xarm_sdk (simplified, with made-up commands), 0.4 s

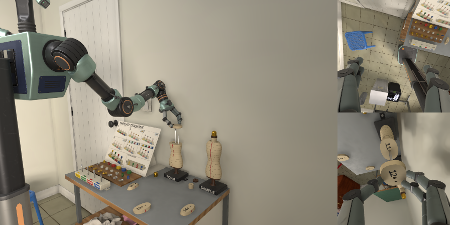R 589 -405 321, -8 -53 -85, 94 -32 11, 43, tips 0 -31 146, 12 34 147, -12 24 145. L 314 326 547, 0 0 -100, 0 -100 0, 126, tips 0 75 145, 12 -74 147, -12 -74 147. Base. Camera -498 -995 591, 85 50 -16, 50 -87 -2
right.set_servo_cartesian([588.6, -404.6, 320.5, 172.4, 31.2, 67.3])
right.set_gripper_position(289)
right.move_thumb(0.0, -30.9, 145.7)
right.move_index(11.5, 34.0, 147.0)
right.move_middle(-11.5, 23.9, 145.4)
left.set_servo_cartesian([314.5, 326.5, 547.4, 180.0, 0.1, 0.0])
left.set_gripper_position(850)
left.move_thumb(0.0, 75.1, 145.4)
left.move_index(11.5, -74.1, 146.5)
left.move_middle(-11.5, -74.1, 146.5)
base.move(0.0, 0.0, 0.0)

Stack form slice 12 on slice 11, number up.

right.set_servo_cartesian([588.2, -404.2, 310.9, 172.4, 31.3, 67.3])
right.set_gripper_position(187)
right.move_thumb(0.0, -23.1, 143.7)
right.move_index(11.5, 22.0, 145.0)
right.move_middle(-11.5, 23.3, 145.4)
left.set_servo_cartesian([314.6, 326.6, 547.3, 180.0, 0.1, 0.0])
base.move(-0.1, -0.1, 0.0)
